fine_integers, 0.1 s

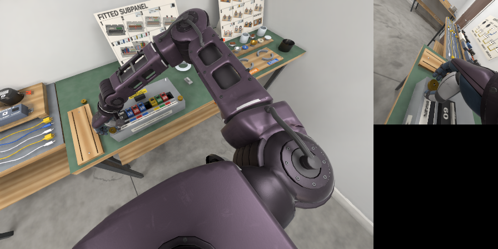R 443 122 926, 0 0 -100, 23 97 0, 37, tips 16 14 104, 18 64 105, 3 63 105, -11 64 102, -23 65 92. Base. Camera 107 -33 1380, 41 -23 -88, -50 -87 0
44255,12168,92641,3581,31174,-6,3715,1618,1377,10391,1781,6356,10512,322,6348,10544,-1054,6402,10238,-2274,6527,9207,0,0,0

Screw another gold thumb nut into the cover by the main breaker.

44359,12092,94102,3586,31171,10,3856,1420,1192,10403,1778,6364,10509,325,6363,10498,-1051,6409,10234,-2269,6546,9205,-6,-3,-3
